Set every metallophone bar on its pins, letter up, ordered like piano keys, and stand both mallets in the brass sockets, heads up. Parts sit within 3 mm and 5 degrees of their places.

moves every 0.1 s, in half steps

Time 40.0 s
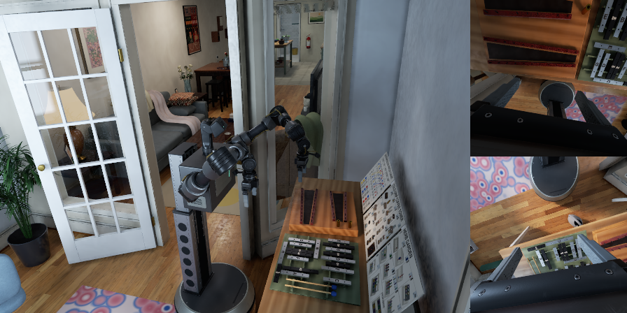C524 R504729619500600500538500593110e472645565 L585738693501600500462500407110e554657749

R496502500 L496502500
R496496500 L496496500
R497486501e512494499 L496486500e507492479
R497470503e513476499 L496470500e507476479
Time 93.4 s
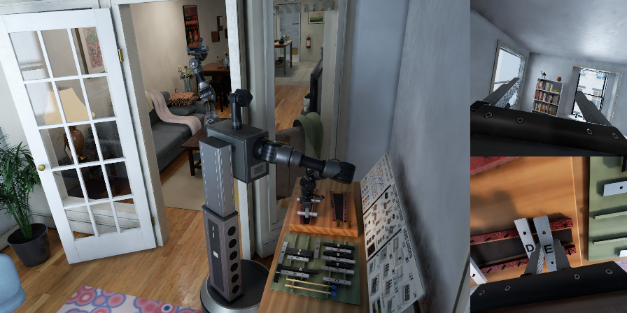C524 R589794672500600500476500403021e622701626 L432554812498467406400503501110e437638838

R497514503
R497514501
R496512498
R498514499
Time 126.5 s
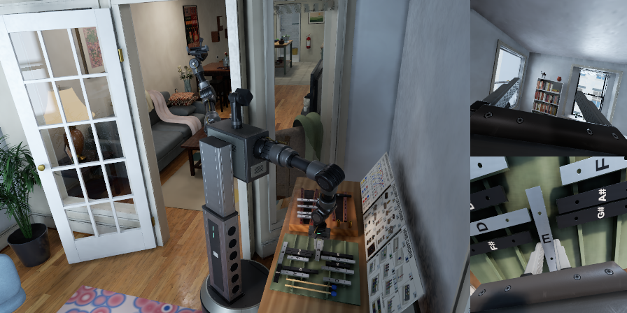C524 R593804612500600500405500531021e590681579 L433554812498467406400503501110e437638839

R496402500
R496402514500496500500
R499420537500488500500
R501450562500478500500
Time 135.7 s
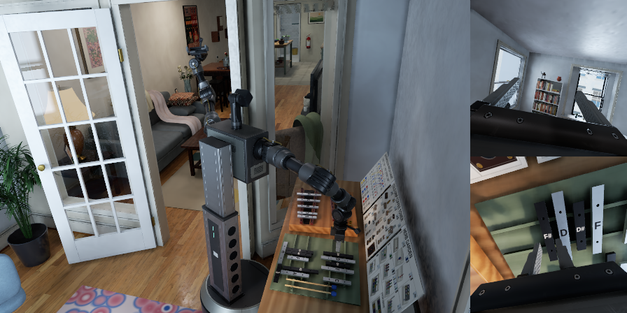C524 R614796598497600501470500405028e579681571 L432554812498467406400503501110e437638838

hold
hold
R500504500
hold
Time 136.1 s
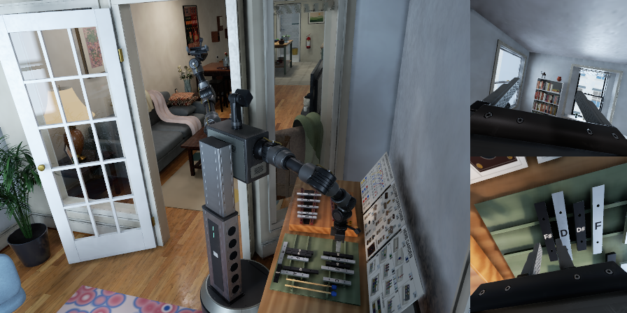C524 R614797598497600501470500405028e579681572 L433554812498467406400503501110e437638838

hold
hold
hold
R498512499
R500522500499500497500
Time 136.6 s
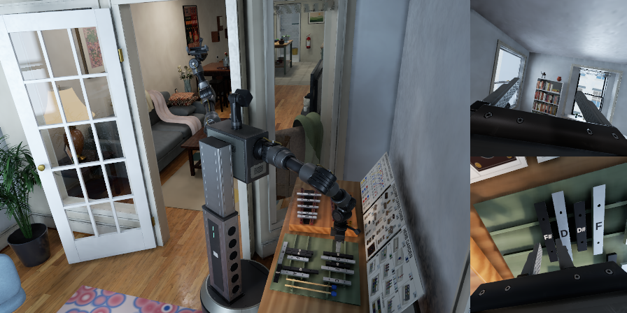C524 R614798598497600501470500405028e580681572 L432554812498467406400503501110e437638838

R502528501500500496500
R500526500500500496500
R499526497499500497500e541502525
R498526499e544502529
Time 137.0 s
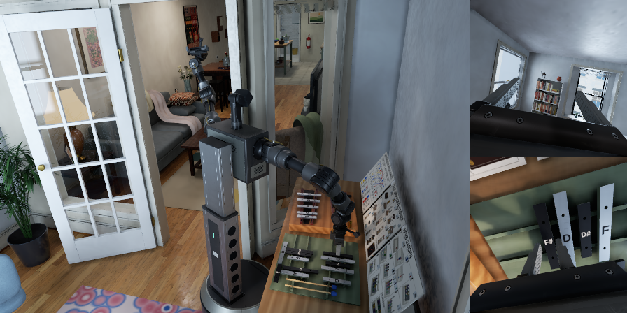C524 R615803598500600500470500405028e584682574 L432554812498467406400503501110e437638838

R498524499e542506530
R499522502e535510524
R500520500e533508524
R496520498e531510523
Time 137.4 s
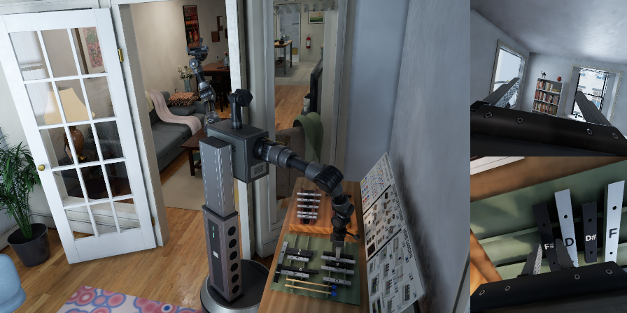C524 R615807598500600500470500405028e589682577 L433554812498467406400503501110e437638839

R496516498e528510521
R497514501e524510520
Re519508515
R498504499
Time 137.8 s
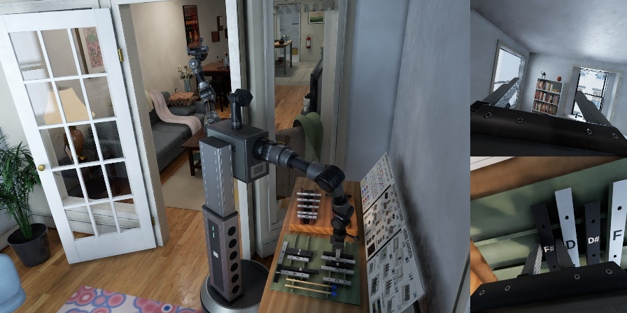C524 R615809598500600500470500405028e591683579 L433554812498467406400503501110e437638839

hold
R496502498500500500484
hold
hold
hold
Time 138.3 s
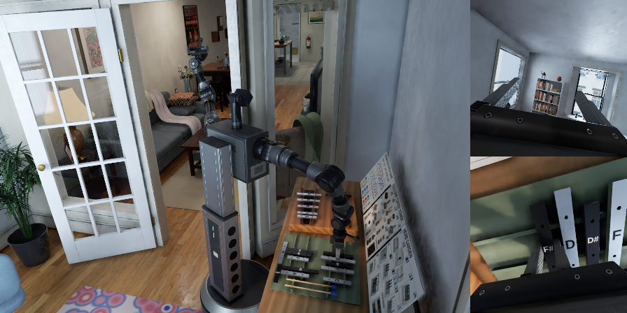C524 R615809598500600500470500405021e591683579 L432554812498467406400503501110e437638839

R498496499
R498470499
R498438499
R499406502501500498500
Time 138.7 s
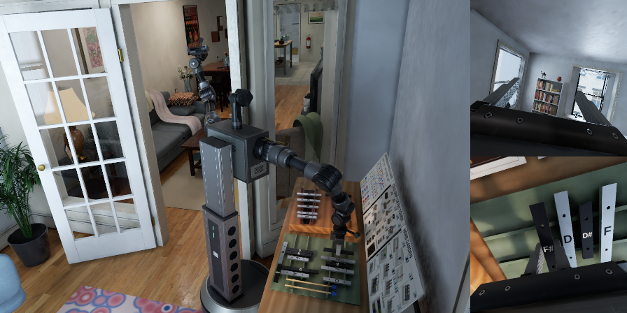C524 R615801598500600500470500405021e587680576 L433554812498467406400503501110e437638839

R500396511
R509412543
R519440579
R530472605499498502500
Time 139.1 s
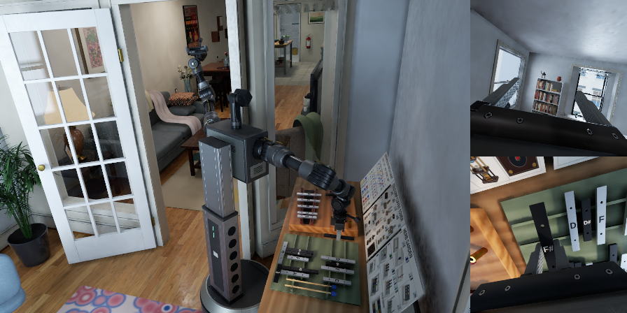C524 R618785609501600500470500405021e580676572 L432554812498467406400503501110e437638839

R534492616
R533502618500498500500
R529500616500498500500
R528500613
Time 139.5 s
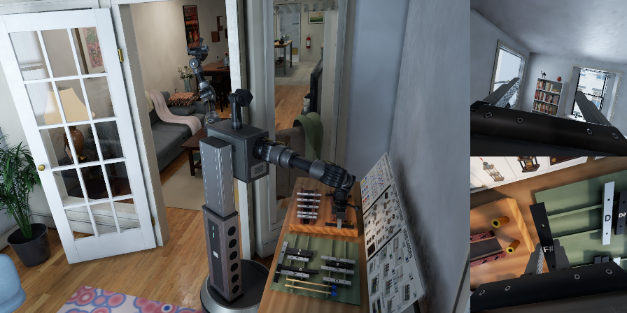C524 R625785632500600500472500404021e595682583 L433554812498467406400503501110e437638839

R529500616500498500500
R530502614
R531500617500498500500
R529500616500498500500e577524618
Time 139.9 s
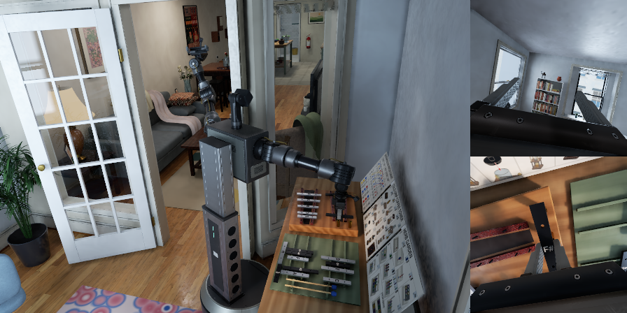C524 R631785655500600500472500404021e610687599 L433554812498467406400503501110e437638839

R529500616501498498500e571516621
R529500616501498498500
R530500614
R530498614500498500500
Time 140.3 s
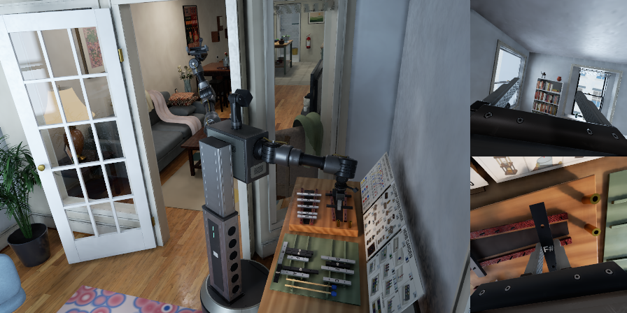C524 R638785678500600500474500404021e621690619 L432554812498467406400503501110e437638838

R530500614
R529500616500498500500
R528502613501498498500
R525512605501498498500
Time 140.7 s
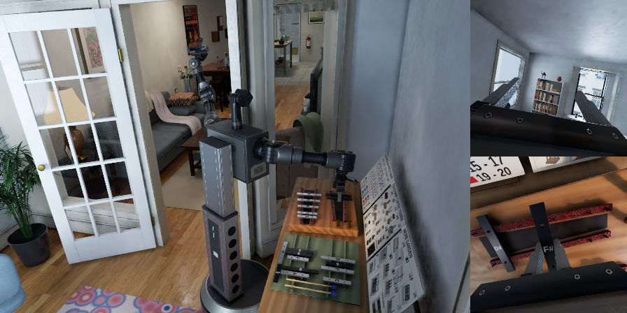C524 R644785700500600500475500403021e627692642 L433554812498467406400503501110e437638838

R523526591
R514540561
R506544527
R500532504
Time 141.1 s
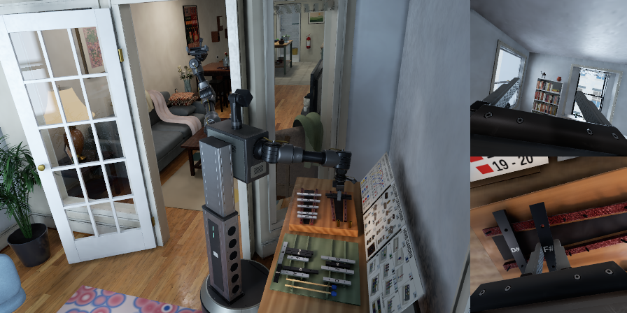C524 R648792712500600500475500403021e627697657 L432554813498467406400503501110e437638838

hold
hold
R495500496
hold
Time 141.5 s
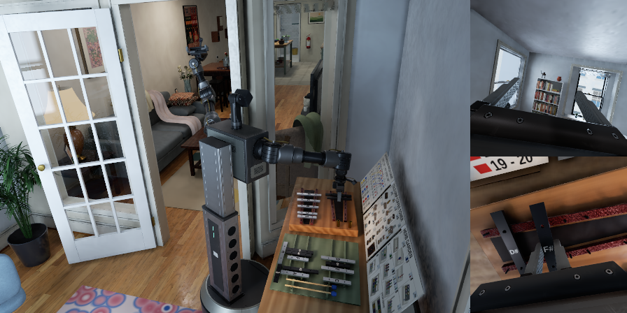C524 R648793711500600500475500403021e627698657 L432554812498467406400503501110e437638838

hold
hold
R495498496
hold
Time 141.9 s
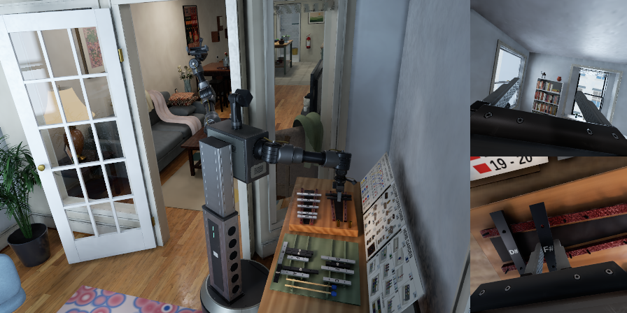C524 R648793711500600500475500403021e627698657 L432554812498467406400503501110e437638838

hold
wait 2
R496502498
R496508498
R495512498
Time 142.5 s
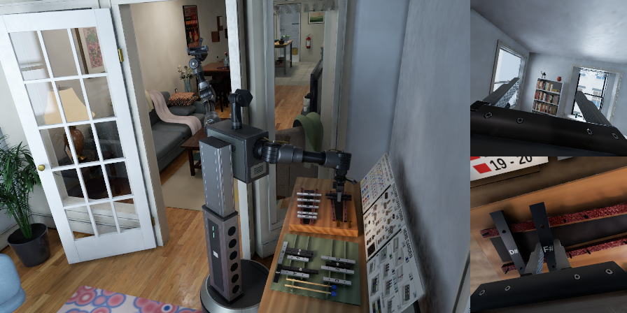C524 R648794711500600500475500403021e627698657 L432554812498467406400503501110e437638838

R495512498
R496512498
R497512497500498500500
R497514497
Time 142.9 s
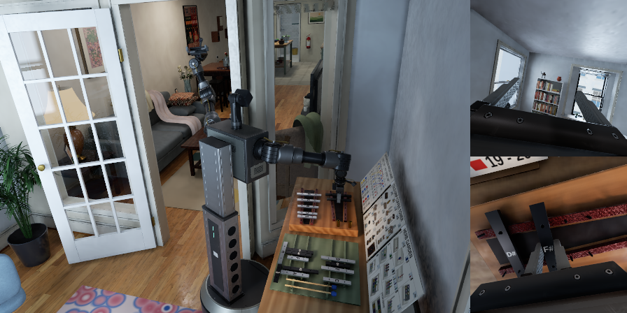C524 R647796711500600500476500403021e626699658 L432554812498467406400503501110e437638838

R497514497
R496512498
R496508498
hold
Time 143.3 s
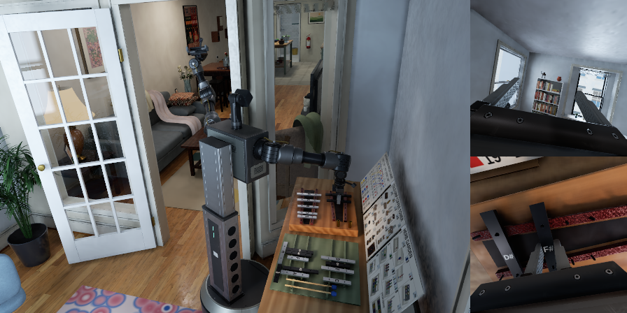C524 R647798711500600500476500403021e626701658 L432554812498467406400503501110e437638838

hold
R496500498500500500510
R496500498500500500507
hold
hold
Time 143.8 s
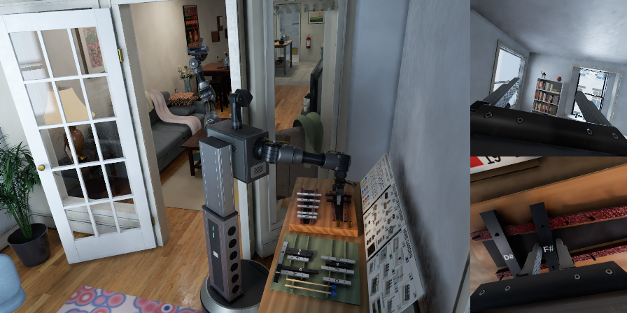C524 R647798711500600500476500403028e626701658 L432554812498467406400503501110e437638838

R497494497
R497466497
R493438492e507466510
R474432471e508460482
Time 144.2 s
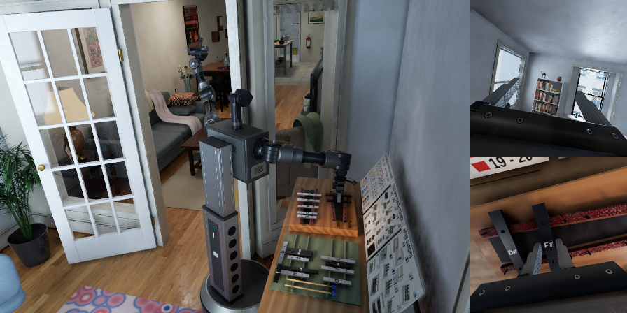C524 R647792711500600500476500403028e627697656 L433554813498467406400503501110e437638838

R453446444
R436472419499502502500
R428492406
R423504402499502502500
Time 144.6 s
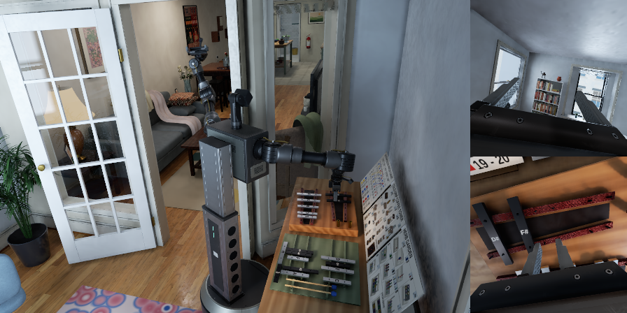C524 R636785698500600500475500403028e626693640 L432554812498467406400503501110e437638838

R423506402500502500500
R422504404
R421504401497502501500
R422504404e477494435
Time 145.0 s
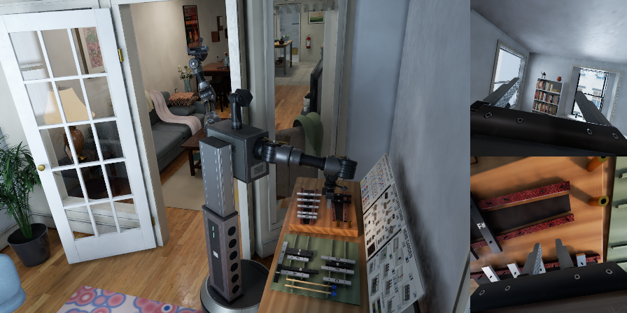C524 R622785679500600500474500403028e621693621 L432554812498467406400503501110e437638838

R421506401499502502500e471492432
R422506404500502500500
R423506402500502500500
R423504402
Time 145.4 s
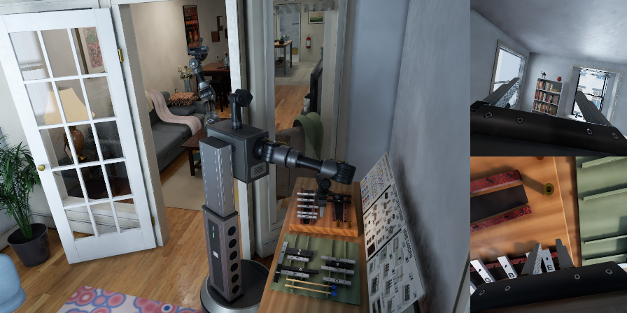C524 R607786660500600500473500404028e613691604 L433554812498467406400503501110e437638838

R424504405500502500500
R422504404
R423506402
R424506400
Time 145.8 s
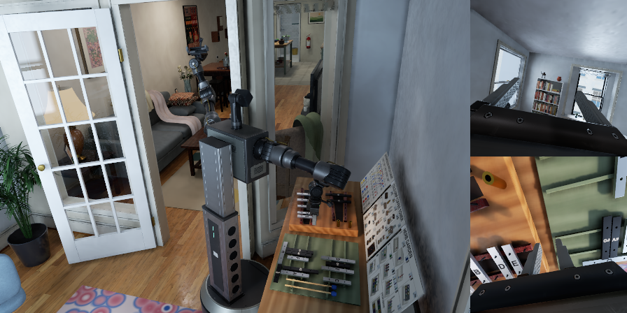C524 R592786641501600500472500404028e600686587 L432554812498467406400503501110e437638838

R427506399500502500500
R424506400e420454438
R422508404502502501500e421452447
R423516408e422460454
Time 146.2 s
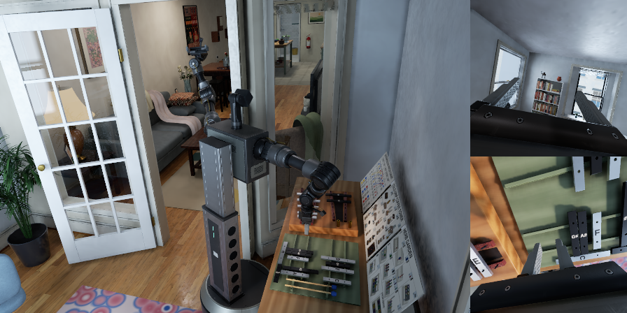C524 R577787622500600499470499404028e582675573 L433554812498467406400503501110e437638838

R428526417
R449544442e498506499
R469556466e550528525
R486542487500500500500e561528530
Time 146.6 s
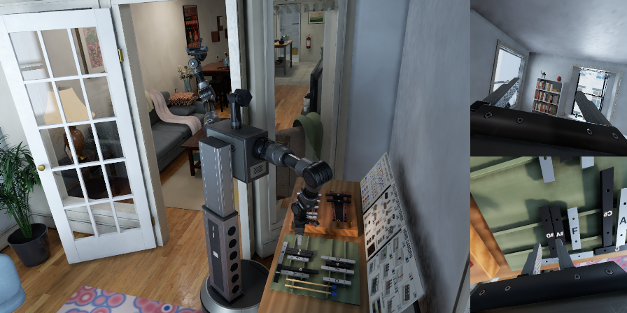C524 R567794610500600500470500404028e576673570 L432554812498467406400503501110e437638839

R493520497e534518517
hold
hold
hold
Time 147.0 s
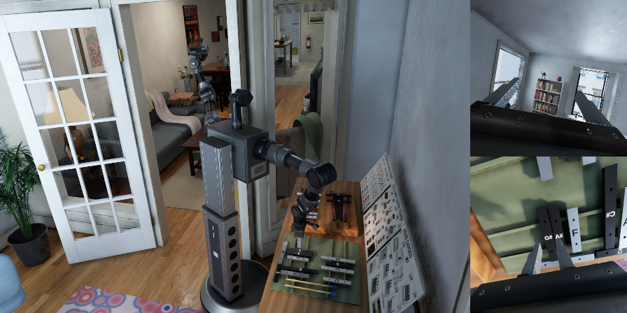C524 R567796610500600499470500405028e579674572 L432554812498467406400503501110e437638838

hold
hold
R497506501
R496506500
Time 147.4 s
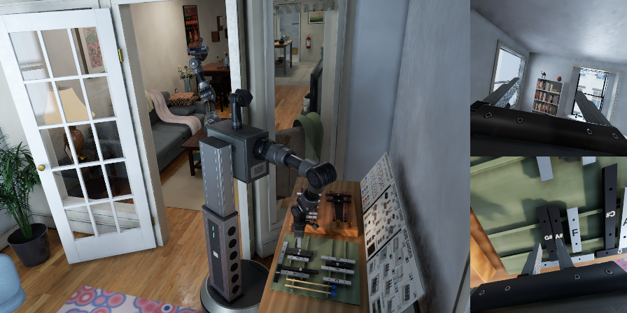C524 R567796610500600499470500405028e579674572 L433554812498467406400503501110e437638838

hold
hold
hold
R495508498502500501472
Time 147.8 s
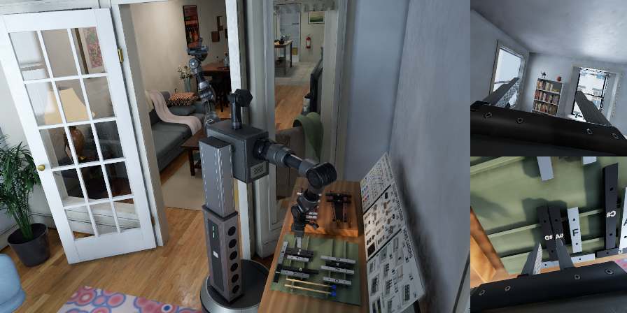C524 R567796610500600499470500405028e579675572 L432554812498467406400503501110e437638838

R495524498e535522520
R495540498e557534534
R494546499e563544539
R494540499e553540534
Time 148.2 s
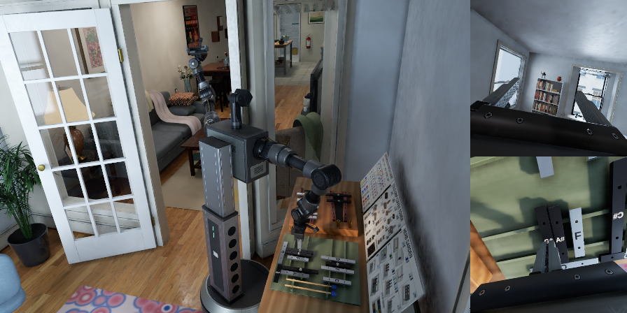C524 R567802610500600500470500405000e587680576 L432554812498467406400503501110e437638839

R496526500
hold
hold
hold
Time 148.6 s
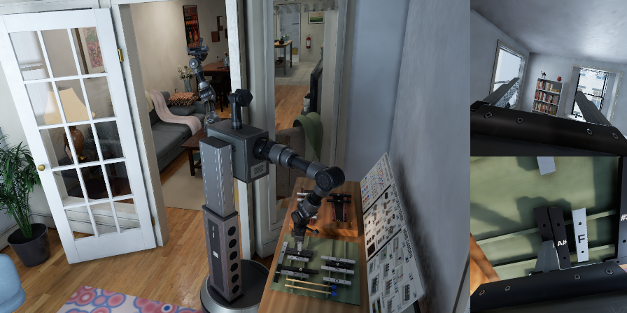C524 R567805610500600500470500405000e591683579 L432554812498467406400503501110e437638839

hold
hold
hold
R494508499
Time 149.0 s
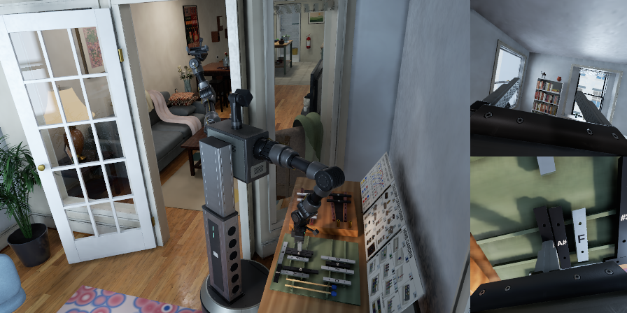C524 R567805610500600500470500405000e591683579 L433554812498467406400503501110e437638839

R494512499
R494516499
R494512499
R495504498
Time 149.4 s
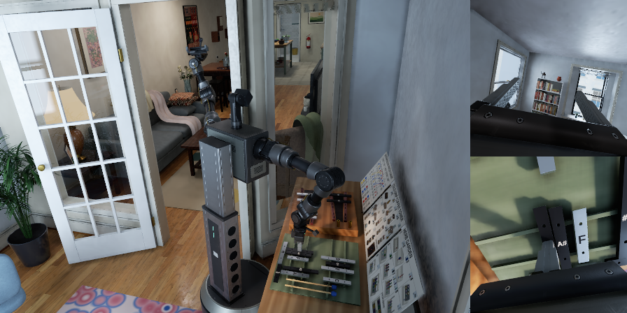C524 R567805610500600500470500405000e591684580 L432554813498467406400503501110e437638839

hold
hold
R494504499
hold
hold
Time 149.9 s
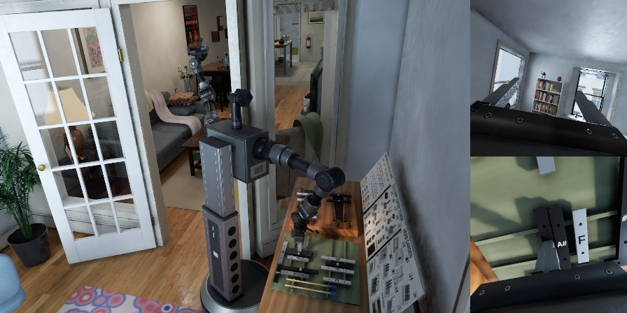C524 R567805610500600500470500405000e591684579 L432554812498467406400503501110e437638839

L497504497
hold
R494506499
R495508502
R495508506
R496508509
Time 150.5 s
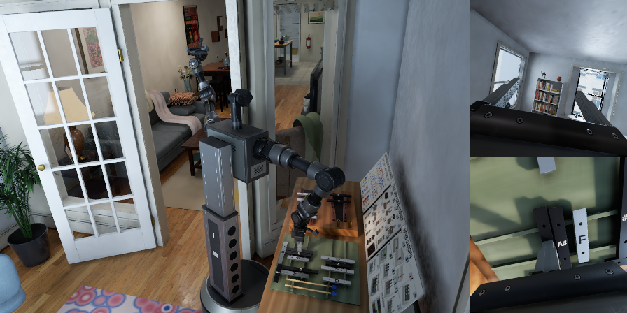C524 R567805610500600500470500405000e592684580 L432554813498467406400503501110e437638839

R498508510
R499506508
R499506508
R499506508
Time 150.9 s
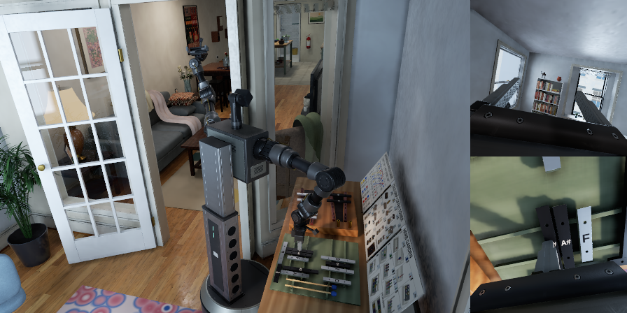C524 R567805612500600500470500405000e592684580 L432554812498467406400503501110e437638839

R499506508
R499508508
R498508505
R498508505
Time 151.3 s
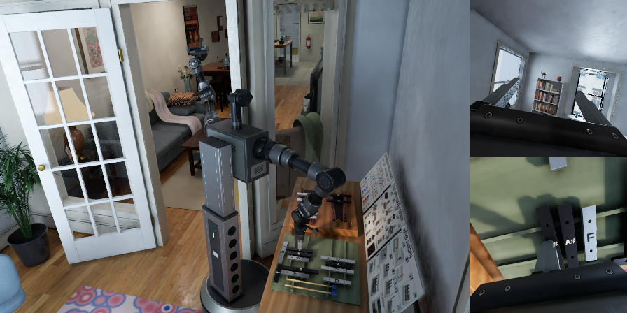C524 R568805614500600500470500405000e593685581 L432554813498467406400503501110e437638839

hold
hold
hold
R496494500500500500528
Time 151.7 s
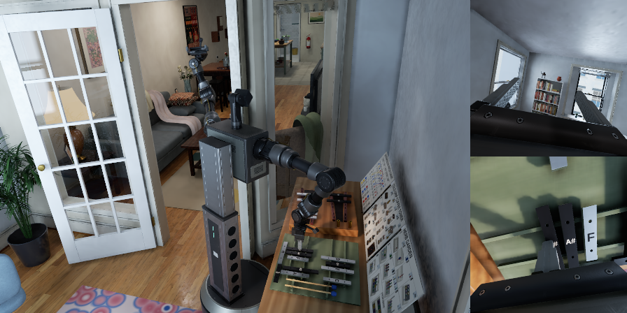C524 R568805614500600500470500405000e593685581 L432554812498467406400503501110e437638839

R496478500
R495466498e481466483
R493464497e485464489 Le508506506
R490478498
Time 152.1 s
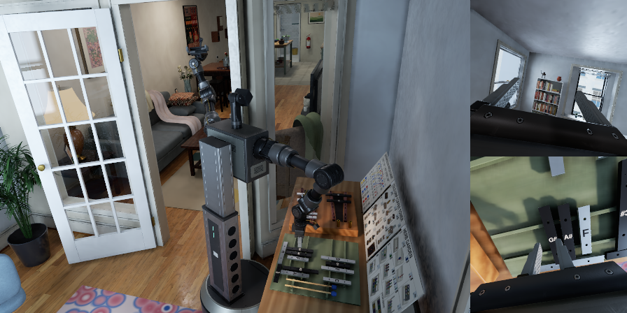C524 R568799614500600499470499405028e589679578 L432554812498467406400503501110e437638839

R493494497
hold
hold
hold
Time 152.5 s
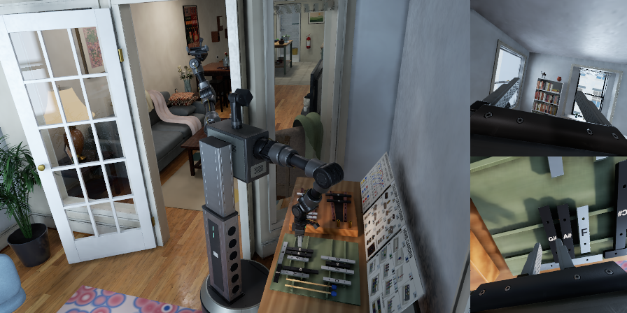C524 R568798614500600499470499405028e588678577 L433554812498467406400503501110e437638839

R492504499
hold
R489502500
hold
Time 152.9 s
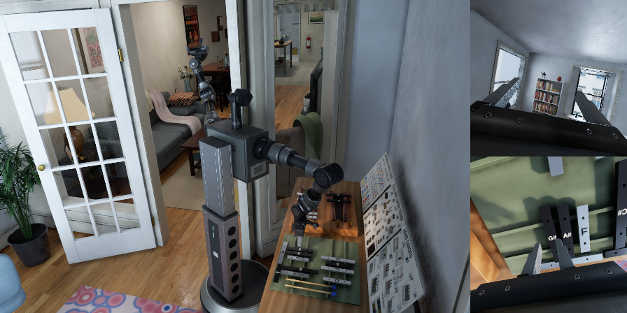C524 R568798614500600499470499405028e588678577 L432554812498467406400503501110e437638839

hold
hold
R496512494502498501500
R499520488502496501500
R500524489503494499500
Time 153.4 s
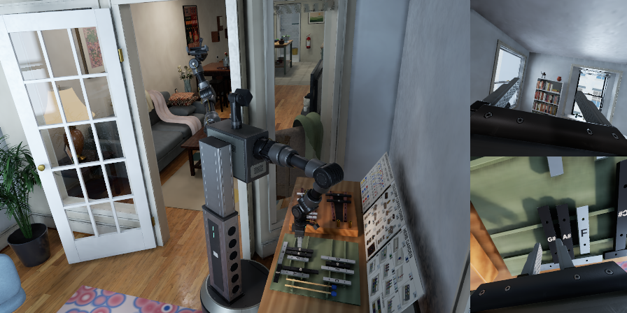C524 R568799613500600500471500404028e589678578 L432554812498467406400503501110e437638839

R500524489
R498524495
R495524496500498500500
R494518499
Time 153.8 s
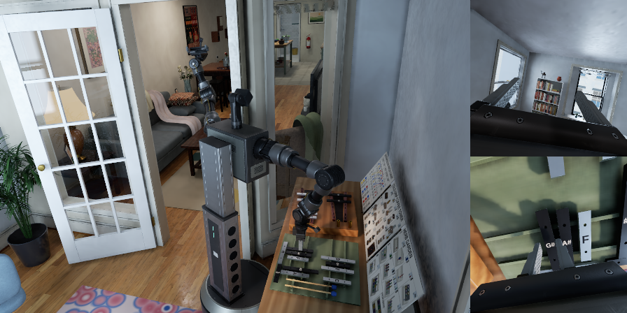C524 R569803612500600501473501404028e591682579 L433554812498467406400503501110e437638839

hold
hold
hold
R495506498
R496510498
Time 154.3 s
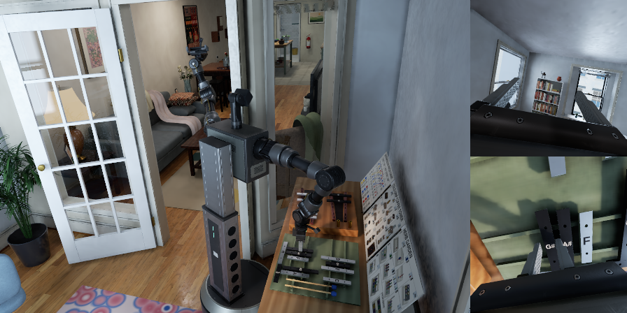C524 R569804612500600500474500403028e592683580 L432554812498467406400503501110e437638839

R496516500
R494516499
R494516499
R496516500
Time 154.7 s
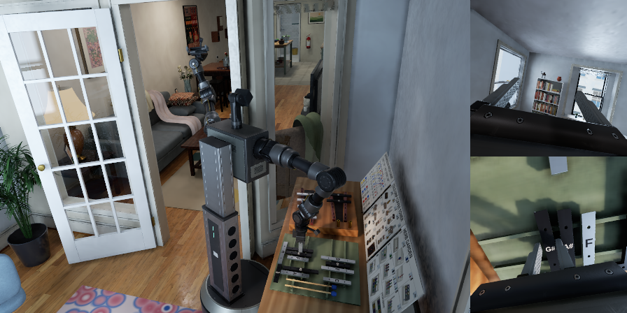C524 R569807612500600500474500403028e593685581 L433554812498467406400503501110e437638839

R496516500
R495516498
hold
hold
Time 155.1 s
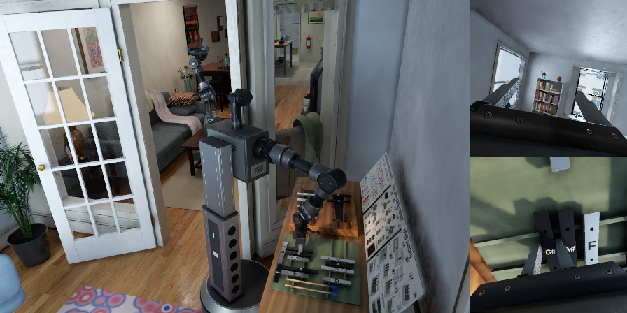C524 R569809612500600500474500403028e594687582 L433554812498467406400503501110e437638839

hold
R494504499500500500484
hold
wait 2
R496502498
